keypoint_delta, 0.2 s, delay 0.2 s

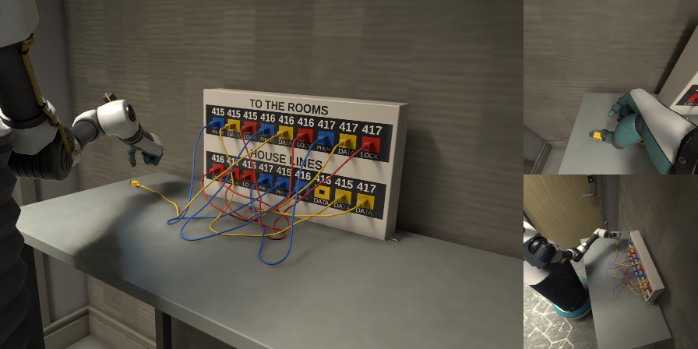R -336 291 1186, -35 82 46, 78 -2 63, 15, tips 15 25 125, 15 68 125, 6 44 74, -10 40 66, -22 39 60. Base. Camera 1219, 1 26 97, 100 -3 0

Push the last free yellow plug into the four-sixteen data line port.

R486531514486499488489500498t500500500i500500500m500500499r500500500l500500500 B500500500
